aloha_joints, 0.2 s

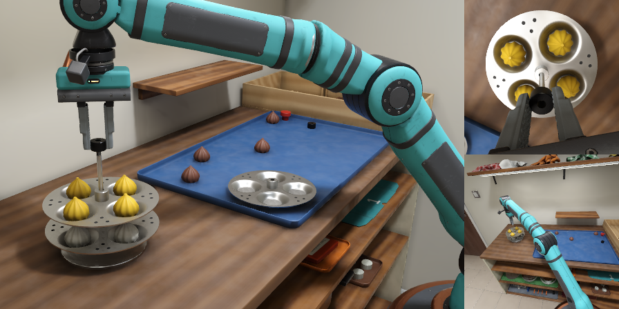R joints -60 36 42 0 102 94, 523 795 202, 0 0 -100, 56 83 0, 25. Camera -189 1239 492, 63 -69 -35, -73 -69 3
[-1.044, 0.633, 0.728, 0.002, 1.776, 1.638, 0.23]

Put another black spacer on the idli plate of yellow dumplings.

[-1.043, 0.625, 0.754, 0.002, 1.757, 1.638, 0.00]
